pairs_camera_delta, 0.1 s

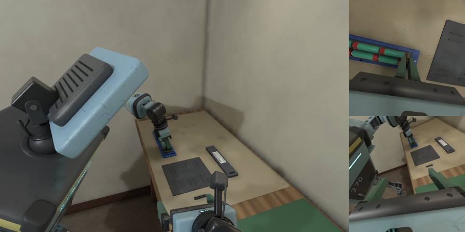R 28 202 438, -25 8 96, 97 -4 26, 110. L -32 154 990, 25 83 49, 31 41 -86, 8. Base. Camera 623, -2 -90 -44

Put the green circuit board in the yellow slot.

R: position x=+0 y=+0 z=+0 | L: grip=-8 | base forward=+0 left=+0 turn_left=+0.0
